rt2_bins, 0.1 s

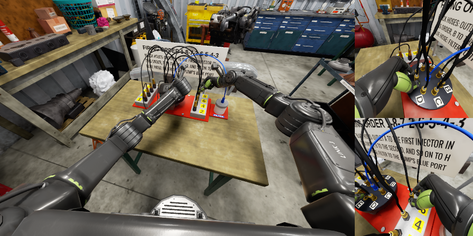R 714 -100 130, 1 63 -78, 100 -4 -2, 1, tips 15 36 125, 16 59 126, 7 45 62, -10 43 56, -22 42 51. L 677 83 131, 59 -12 -80, -22 -98 -2, 2, tips 17 -34 124, 16 -57 125, 7 -45 62, -10 -43 56, -22 -42 50. Base. Head 3 49. Camera 103 3 570, 65 4 -76, 6 -100 0

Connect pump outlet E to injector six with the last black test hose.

0 128 128 128 128 127 128 255 128 128 128 128 128 128 128 128 128 128 128 128 128 128 128 128 128 128 128 128 128 255 127 128 128 128 128 128 128 128 128 128 128 128 128 128 128 128 128 128 128 128
